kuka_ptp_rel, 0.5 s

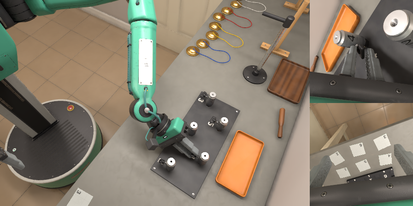R joints 108 28 -87 98 -73 99 -108, 551 -76 240, 0 0 -100, 0 100 0, 110. L joints 104 43 -129 95 26 -50 -144, 781 332 41, 83 19 -52, -40 -45 -80, 17. Torso joints 578. Camera 845 105 694, -36 36 -86, 72 70 -1

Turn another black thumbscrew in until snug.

R: PTP_REL {A1 -0.01, A2 0.03, A3 0.01, A4 0.09, A5 -0.01, A6 -0.03, A7 0.04}
L: PTP_REL {A1 -9.05, A2 5.73, A3 15.43, A4 3.21, A5 -1.11, A6 -5.46, A7 37.45}
L: GRIP(23.9)
